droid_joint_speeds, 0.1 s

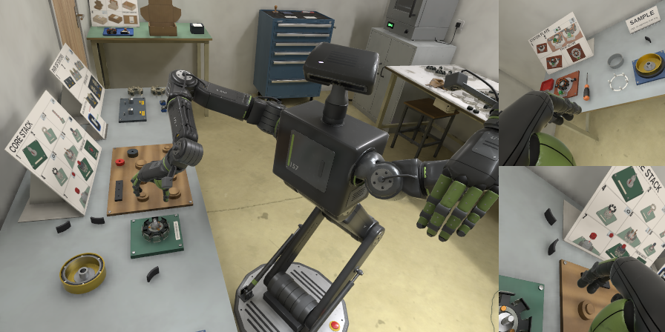R joints 113 43 -115 114 67 -102 116, 473 -272 104, -5 -16 -99, 62 -78 10, 71, tips 15 5 125, 23 91 126, 6 92 125, -10 40 66, -22 39 60. L joints 30 124 17 97 124 -93 15, 282 405 437, 0 0 -100, -100 0 0, 96, tips 15 12 123, 21 -106 124, 4 -106 125, -13 -107 122, -28 -104 102. Torso joints 346. Base. Camera 804 495 774, -57 -60 -56, -76 65 7

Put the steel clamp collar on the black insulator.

[0.26, 1.17, -0.25, 0.46, -0.55, 0.49, -0.85, 0.25, 0.000, 0.050, -0.002, 0.000, -0.045, -0.002, 0.000, -0.038, 0.000, 0.000, 0.000, 0.000, 0.000, 0.000, 0.000, 0.06, -0.07, -0.06, 0.07, -0.05, 0.01, 0.02, 0.00, 0.000, 0.000, 0.000, 0.000, 0.000, 0.000, 0.000, 0.000, 0.000, 0.000, 0.000, 0.000, 0.000, 0.000, 0.000, 0.021, 0.000, 0.000, 0.00]
